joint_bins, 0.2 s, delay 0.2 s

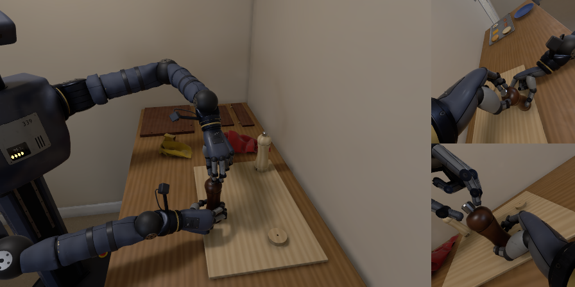R joints 50 -2 -63 60 -121 17 -120, 612 239 934, -10 93 -36, 99 11 1, 39, tips 16 18 124, 24 71 126, 7 73 125, -10 43 56, -22 42 51. L joints 104 56 -105 91 103 -48 -3, 607 245 1046, -1 -7 -100, -81 59 -3, 26, tips 15 -26 124, 24 -68 125, 6 -67 125, -10 -40 64, -22 -40 57. Torso joints 704. Base. Camera 929 -285 1537, -43 74 -52, 86 50 -1

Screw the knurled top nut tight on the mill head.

128 128 128 128 127 128 128 65 128 128 128 128 128 128 128 128 128 128 128 128 128 128 128 129 123 129 143 80 103 216 71 128 128 128 128 128 128 128 128 128 128 128 128 128 128 128 128 128 128 128
